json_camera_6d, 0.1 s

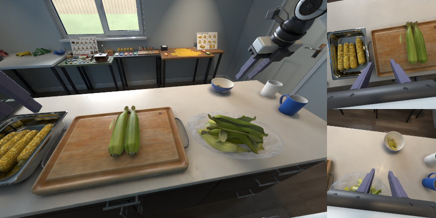R 362 -146 502, 0 40 91, 100 -8 4, 46. L -374 -2 295, -3 60 80, 99 -10 11, 60. Base. Head -12 41. Camera 453, 0 -75 -66
{"right": {"position": [0.362, -0.146, 0.502], "rotation": [-0.089, -0.911, 0.402, 0.996, -0.080, 0.040], "gripper": 0.046}, "left": {"position": [-0.374, -0.002, 0.295], "rotation": [-0.150, -0.790, 0.594, 0.988, -0.102, 0.114], "gripper": 0.060}, "base": [0.000, 0.000, 0.000], "head": [-0.208, 0.716]}

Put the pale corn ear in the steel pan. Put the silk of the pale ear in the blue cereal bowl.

{"right": {"position": [0.349, -0.119, 0.456], "rotation": [-0.118, -0.858, 0.499, 0.993, -0.089, 0.081], "gripper": 0.046}, "left": {"position": [-0.374, -0.002, 0.295], "rotation": [-0.150, -0.790, 0.594, 0.988, -0.102, 0.114], "gripper": 0.060}, "base": [0.000, 0.000, 0.000], "head": [-0.210, 0.716]}
